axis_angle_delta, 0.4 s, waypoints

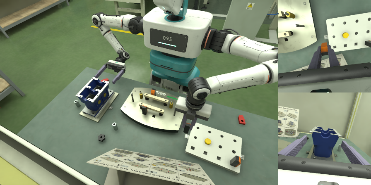R 346 -333 131, 100 9 0, 9 -100 0, 128. L 427 242 141, 0 1 -100, -9 100 1, 22. Base. Camera 818 277 796, -53 -39 -75, -51 85 -8

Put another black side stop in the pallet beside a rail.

right position: 0.0 0.0 0.0
left position: -2.0 -15.1 1.0; rotation: -0.99 0.03 -0.14 0.6; gripper: 0.0
base: 0.0 0.0 0.0
